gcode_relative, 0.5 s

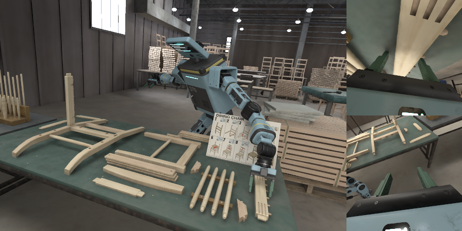R 221 -752 863, 75 44 -49, 51 -86 0, 68. L 309 853 595, 36 30 -88, -64 77 0, 80. Base. Camera 1157 1387 1182, -50 -83 -26, -86 50 8

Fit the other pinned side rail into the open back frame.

T2 G91 G1 X-0.7 Y0.1 Z-0.1 A0.1 B0.0 C-0.2 S15.2
